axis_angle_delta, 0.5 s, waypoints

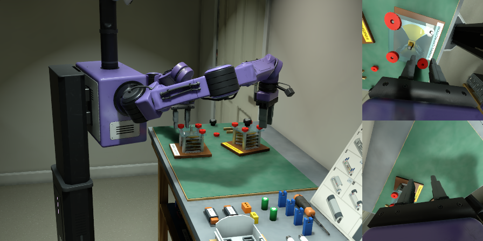R 550 -289 176, 0 0 -100, -85 -53 0, 42. L 333 -25 117, 0 0 -100, -98 21 0, 36. Base. Camera -423 -1548 673, 42 85 -30, 90 -44 2

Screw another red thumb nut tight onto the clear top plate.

right position: 0.0 0.0 0.0
left position: 0.0 0.0 0.0; rotation: 0.00 0.00 1.00 42.0
base: 0.0 0.0 0.0
